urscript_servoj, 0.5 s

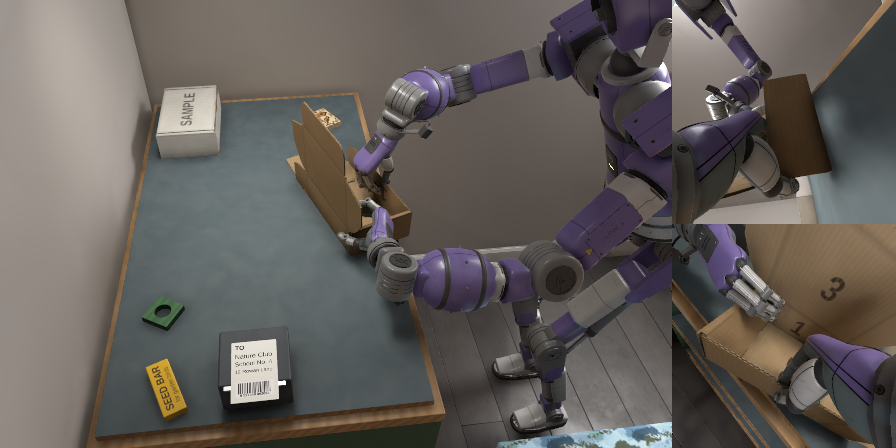R joints 84 24 -51 95 46 -91 34, 553 -53 923, -20 -3 -98, 93 31 -19, 0, tips 14 35 123, 20 46 123, 3 47 122, -11 47 120. L joints 71 19 -16 58 104 -80 -145, 636 77 939, 65 -66 -37, 63 75 -22, 47, tips 15 -18 125, 17 -85 125, 4 -75 125, -12 -74 122. Torso joints 417. Base. Camera 773 963 1796, -9 -72 -69, -99 12 0
servoj([1.4641, 0.4226, -0.8939, 1.6649, 0.8082, -1.5844, 0.5919]) # right
rq_move(255) # right
set_thumb([0.014, 0.035, 0.123]) # right
set_index([0.020, 0.046, 0.123]) # right
set_middle([0.003, 0.047, 0.122]) # right
set_ring([-0.011, 0.047, 0.120]) # right
servoj([1.2429, 0.3278, -0.2852, 1.0117, 1.8106, -1.4011, -2.5376]) # left
rq_move(130) # left
set_thumb([0.015, -0.018, 0.125]) # left
set_index([0.017, -0.085, 0.125]) # left
set_middle([0.004, -0.075, 0.125]) # left
set_ring([-0.012, -0.074, 0.122]) # left
set_torso([0.417])
set_base([0.000, 0.000, 0.0000])

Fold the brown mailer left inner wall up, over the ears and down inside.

servoj([1.4422, 0.4228, -0.9075, 1.6487, 0.7986, -1.5658, 0.5885]) # right
set_thumb([0.021, 0.074, 0.102]) # right
set_index([0.019, 0.027, 0.112]) # right
set_middle([0.005, 0.041, 0.119]) # right
set_ring([-0.011, 0.044, 0.119]) # right
servoj([1.1201, 0.3655, -0.2850, 1.1922, 1.7713, -1.2130, -2.4976]) # left
rq_move(106) # left
set_thumb([0.015, -0.011, 0.125]) # left
set_index([0.020, -0.083, 0.125]) # left
set_middle([0.004, -0.083, 0.125]) # left
set_ring([-0.012, -0.083, 0.122]) # left
set_base([0.000, 0.000, -0.0005])
